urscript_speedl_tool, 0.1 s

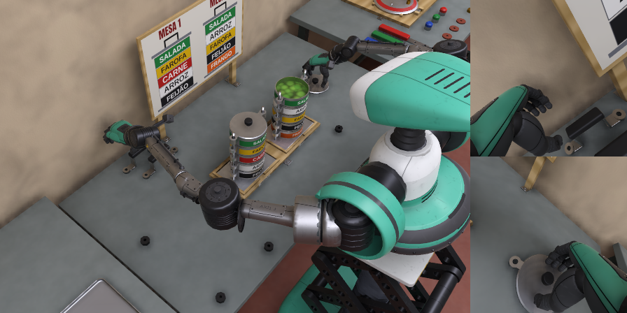R 311 1177 1378, 0 100 -1, -79 0 61, 57, tips 15 11 125, 21 82 126, 4 83 125, -13 83 122, -28 85 109. L -341 1091 973, -20 96 18, 69 27 -68, 50, tips 15 -14 124, 21 -79 125, 4 -80 125, -13 -80 121, -28 -81 110. Base. Camera 1201, 0 76 65, 100 0 0

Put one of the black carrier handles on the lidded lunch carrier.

speedl(in_tool([0.000, 0.000, 0.000, 0.00, 0.00, 0.00]), a=5) # right
rq_move(105) # right
set_thumb([0.000, 0.000, 0.000]) # right
set_index([0.000, 0.000, 0.000]) # right
set_middle([0.000, 0.000, 0.000]) # right
set_ring([0.000, 0.000, 0.000]) # right
set_little([0.000, 0.000, 0.000]) # right
speedl(in_tool([0.054, 0.028, 0.065, -0.06, 0.06, -0.01]), a=5) # left
rq_move(120) # left
set_thumb([0.000, 0.000, 0.000]) # left
set_index([0.000, 0.000, 0.000]) # left
set_middle([0.000, 0.000, 0.000]) # left
set_ring([0.000, 0.000, 0.000]) # left
set_little([0.000, 0.000, 0.000]) # left
set_base([0.000, 0.000, 0.00])
